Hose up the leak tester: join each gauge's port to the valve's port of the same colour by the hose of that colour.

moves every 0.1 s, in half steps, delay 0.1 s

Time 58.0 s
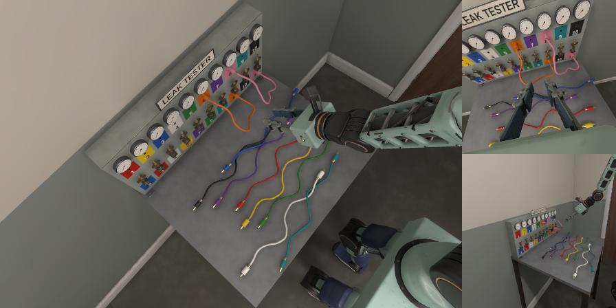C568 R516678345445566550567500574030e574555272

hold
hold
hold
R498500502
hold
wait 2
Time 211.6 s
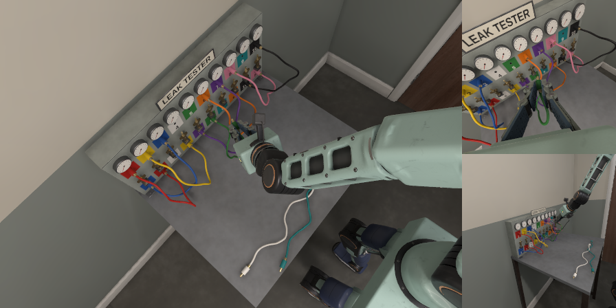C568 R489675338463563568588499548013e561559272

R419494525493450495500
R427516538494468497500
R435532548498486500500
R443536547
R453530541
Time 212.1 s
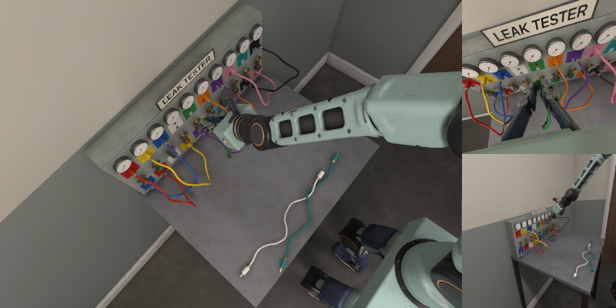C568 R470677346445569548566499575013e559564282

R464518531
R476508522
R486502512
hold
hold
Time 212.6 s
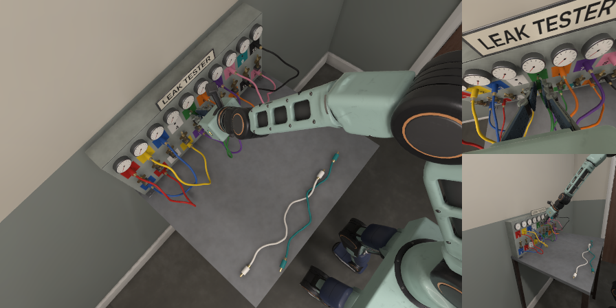C568 R461681353445568548566499575013e552570287

hold
R499500504
R497500508
R494502509
R492500509
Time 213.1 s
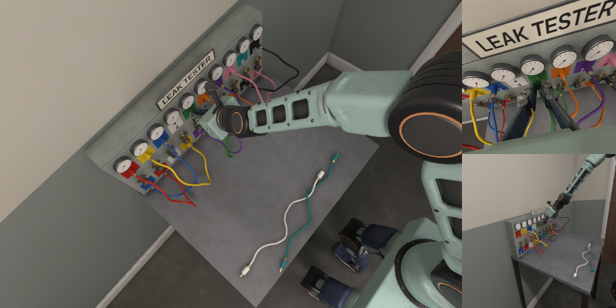C568 R461681354445568548566499575013e552571288

R490498511
R489498514502502502500
R492496513
R494496511
hold
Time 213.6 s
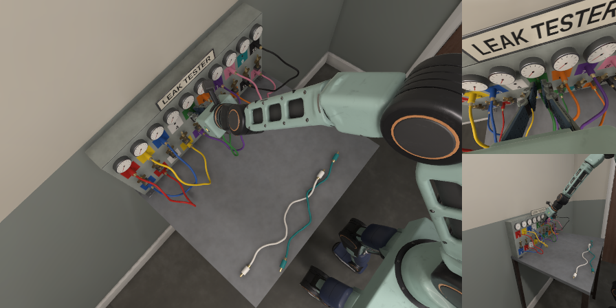C568 R460682356445568548566500575013e550572288

hold
R489496516504502503500
R484494522e500512514
R479494529505502505500e501514520
R476492534507502507500
R471492540509502508500
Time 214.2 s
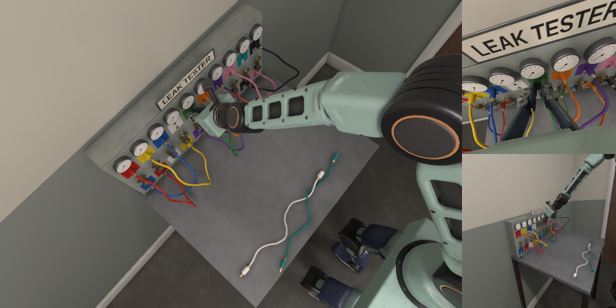C568 R459682356445569548566500575013e550573289

R471492542
R471492542511502508500
R481496531
R489496518506504503500
R497498508500504500500
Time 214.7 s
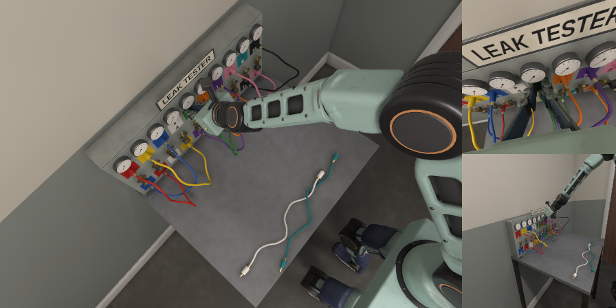C568 R458681357444567549566500575013e550574291

R502500500500502498500
R505500495500500498500
hold
R505500495
hold
hold
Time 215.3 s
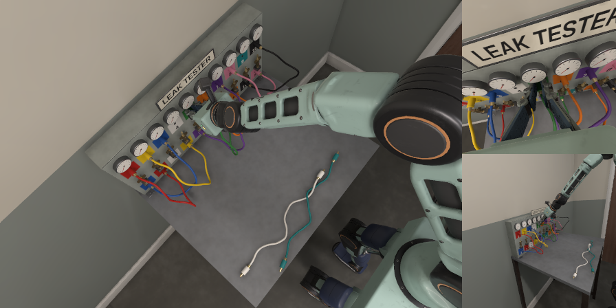C568 R458681357446568549567499575013e549573288

R505500497498500500516
R502500500500500500500
hold
hold
R503500496502500502500
R510496491505500507500
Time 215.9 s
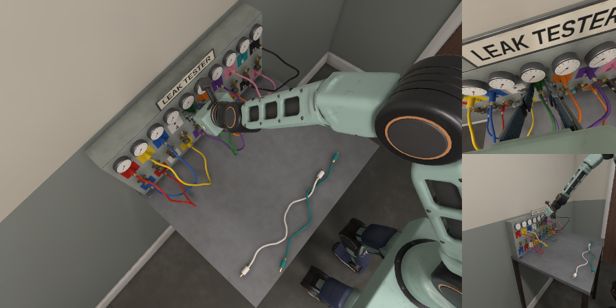C568 R458681357446568549567499575030e549573288

R520492487510500512500
R526488480513500516500
R528488476515500519500
R527486472515500519500
R525486474510498514500
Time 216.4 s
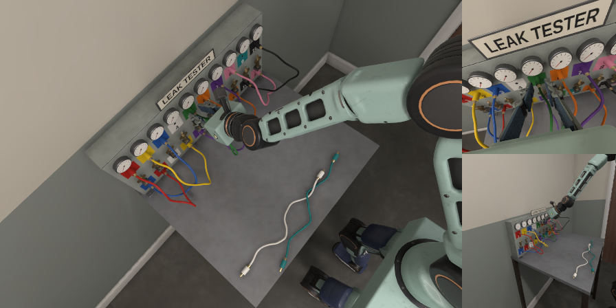C568 R463679353439556555567500574030e560573296

R527490472507496507500
R535496461509488510500
R541502446513480516500
R547508439515474521500e552532555
R543512434514468523500
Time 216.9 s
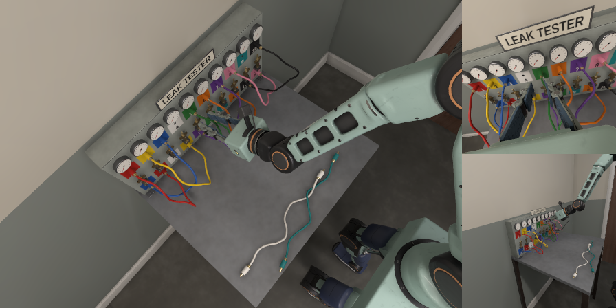C568 R472677343428542555560500580030e568572300

R541514436513468520500
R541518440509470518500
R541522438507470517500
R546524433506468515500
R554532418504462513500
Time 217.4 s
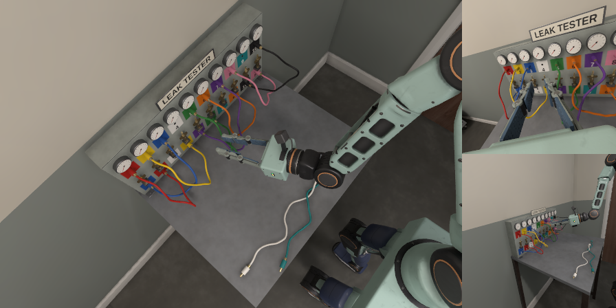C568 R483680325409523535536500593030e581585315

R562538407504454513500
R565546401501450508500
R565550401500452500500
R566552399501452492500
R565554401503450484500
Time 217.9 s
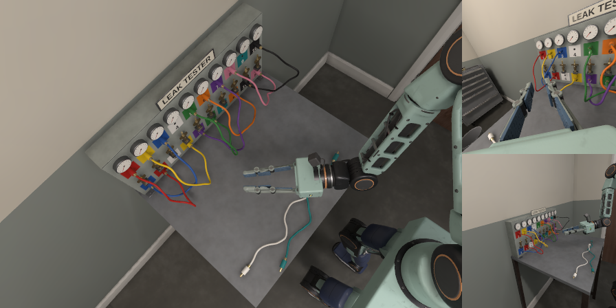C568 R499690300401514497497500600030e592599324

R567558404506450479500
R567560406509452473500
R566558410514454468500
R563554413518456466500
R558550419520460467500
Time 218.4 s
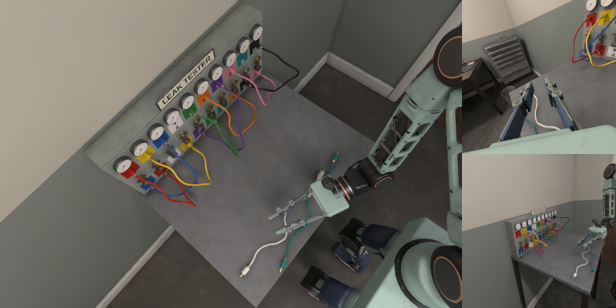C568 R517704274415533458456500590030e587596323

R550548429519466469500
R528544452516478478500
R508538475508488489500
R499524492
hold
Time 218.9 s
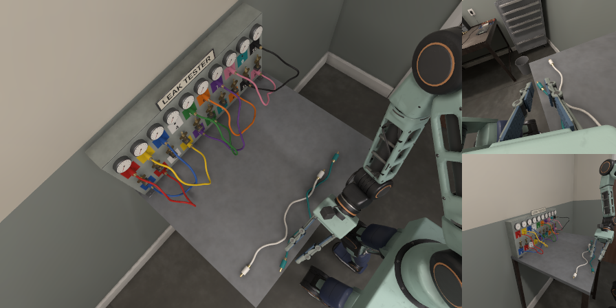C568 R527715258436555446435500576030e576592319

hold
hold
R494502499500490500500
R487506494502478500500
R477514490502466500500
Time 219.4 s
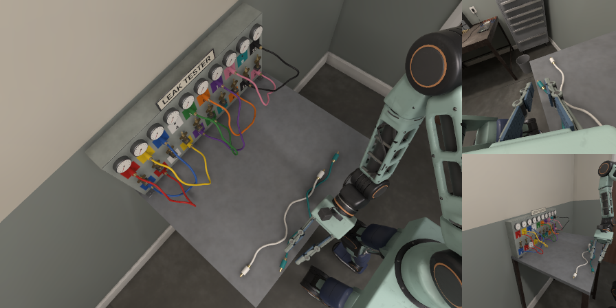C568 R527717258438555444433500574030e574593319

R474522486500458498500
R476536486500464498500
R482548487500476500500
R493542493500488502500
R498528498
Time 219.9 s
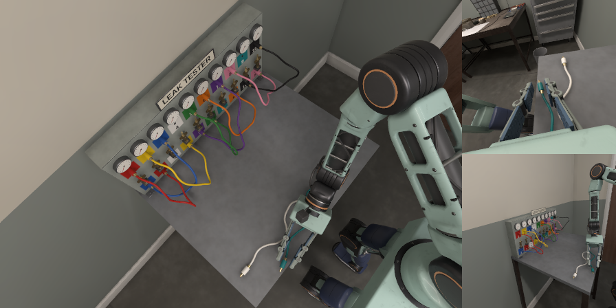C568 R521725254459556428413500550030e556599316

R500514500502500500500
hold
hold
R500502500500500498490
R500502500500500500490
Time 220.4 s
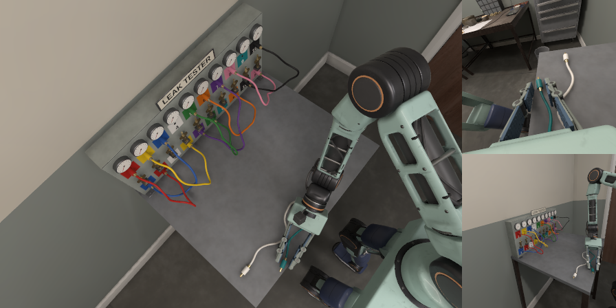C568 R521728254460555427412500548030e555603318

R500502500502500500490
R500502500502502500480
hold
R500500502
R500500502500500498500
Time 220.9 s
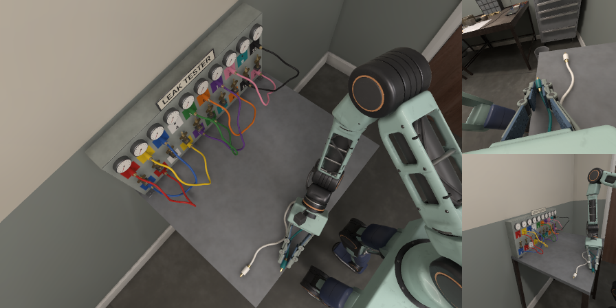C568 R521728254460556427412500548014e555603318

hold
R500488502
R500464502
R499436516500510500500
R496416546500526502500
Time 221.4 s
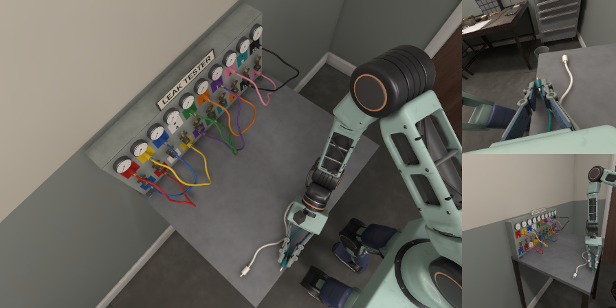C568 R521725254460556427412500548013e555599316

R494408572500540502500
R492408586498548502500
R488412595498552502500
R487416599498554502500
R486426605498556502500
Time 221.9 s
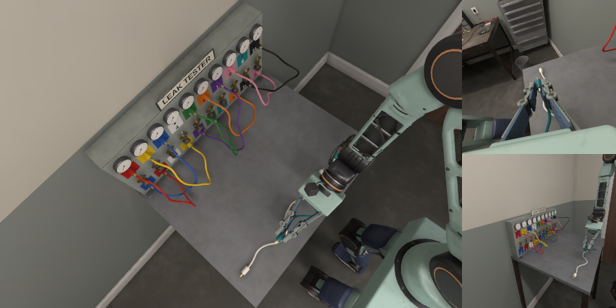C568 R519701273437556447435500576013e572575304

R487440611500556502500
R485460613500556502500
R485480613500556502500
R487496613500556502500
R491508612502556502500
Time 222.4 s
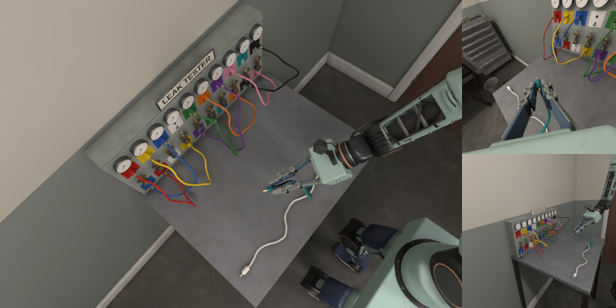C568 R515688302418555484481500598013e581564293

R494516607502556500500
R497520603500558500500
R500520599500558500500
R503522594500558500500
R509522579500554498500
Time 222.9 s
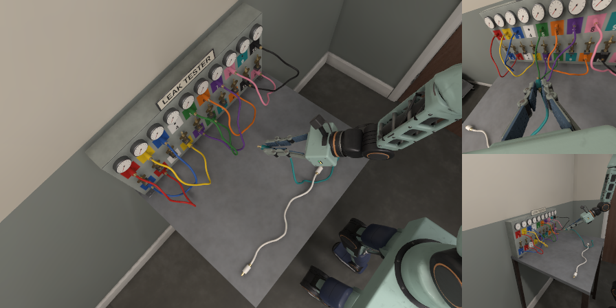C568 R513691331420554527532501595013e579567297

R514518561500552498500
R511512544502542500500
R493506531502524500500
R485504520500510498500
R490500509
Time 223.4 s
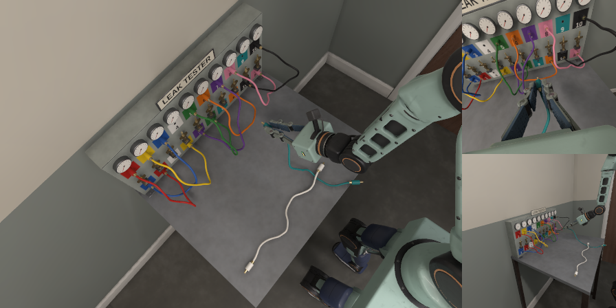C568 R515695347437554556566500575013e570570298

hold
R500500500
hold
hold
R494506511
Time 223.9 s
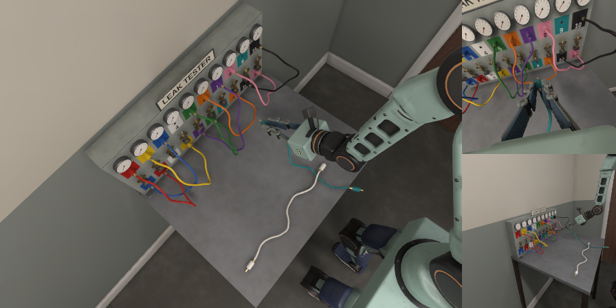C568 R514695348438555556567500574013e568570298

R488512524
R477518541
R467520549500502500500
R459518550502502502500
R454514547
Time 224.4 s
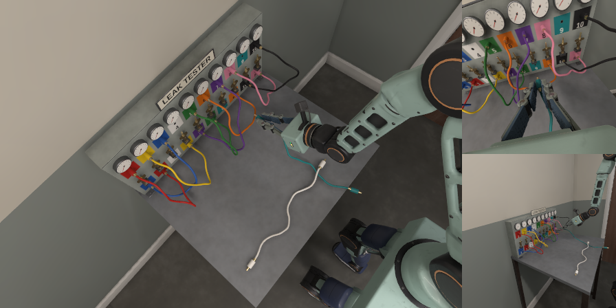C568 R509699356438554557567500574013e566575302

R450510546
R448510546
R444512543
R436518542
R437530538e473554530
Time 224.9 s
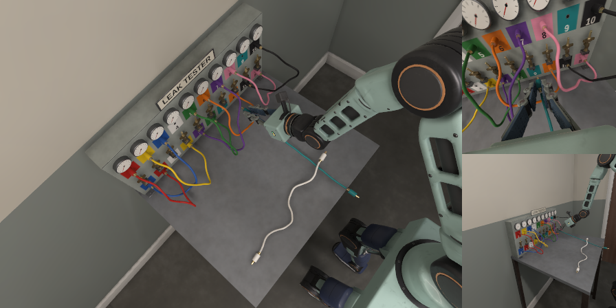C568 R499705366440557556568500573014e561582306

R463566514
R474556510
R471544513
R473526516
R481508515
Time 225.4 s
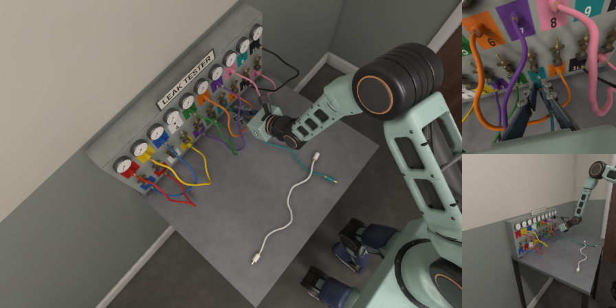C568 R486716372438553557568500574013e553596313

R490500509
hold
hold
hold
R495500505
R492498511
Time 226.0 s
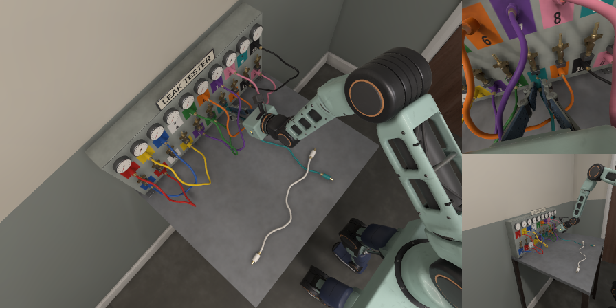C568 R484717374438554557568499574013e552598313

R490498511
R490500509
R488498508
R486496510502498502500
hold
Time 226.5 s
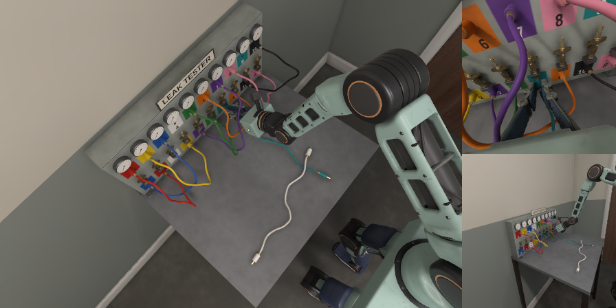C568 R482717376438554557568500574013e551599313

R486494510504500503500
hold
hold
R496494501
R503496494
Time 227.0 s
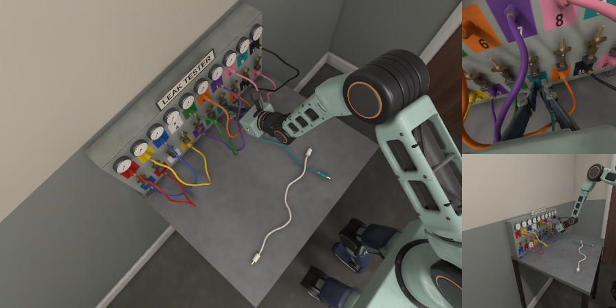C568 R482717376438554557568499574013e551599313

R505498493502500502500
R503504494498500498500
R498504502
R493502507
R488498510
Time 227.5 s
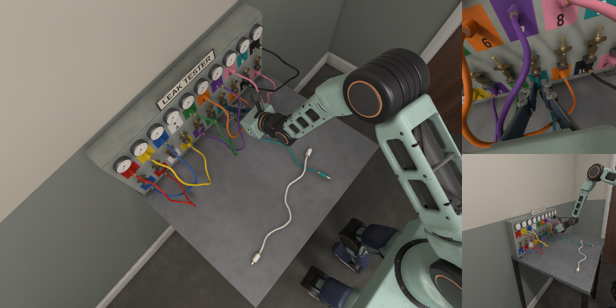C568 R482717376438554557567499574013e551598313

R486496510502500502500
R484494510
hold
hold
R496494501
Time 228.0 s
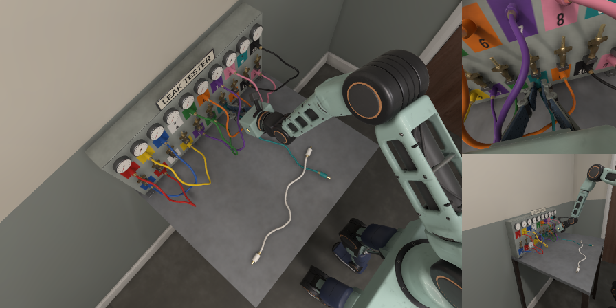C568 R482717376439555557568499574013e551599313

R503494492
R505496493
R505500497498500500500
R497500504
R493500507
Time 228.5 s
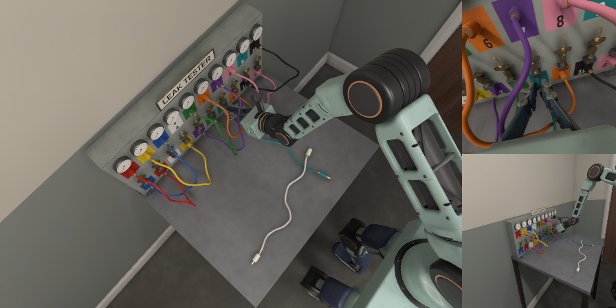C568 R482717375438553557567499574013e551598313

R488498508
R486496510502500502500
R486494512
hold
hold
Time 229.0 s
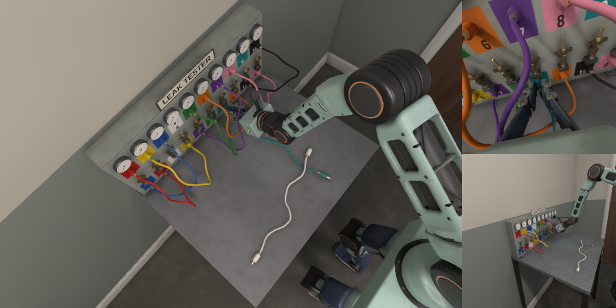C568 R481717376438554557567500574013e551598313

R496494501
R505494495
R509500495502500500500
R508504501
R499504506498500498500
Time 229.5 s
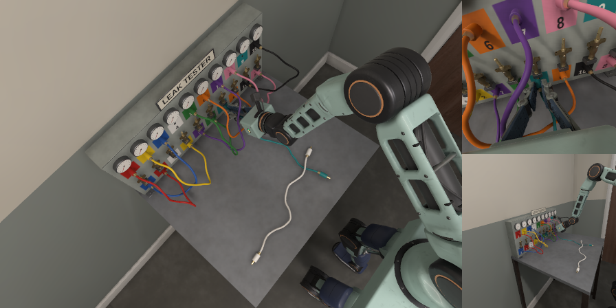C568 R482716375438553557567499574013e551598313

R495502507
R488498508500500502500
R486496510502500502500
R486494510504498503500
hold
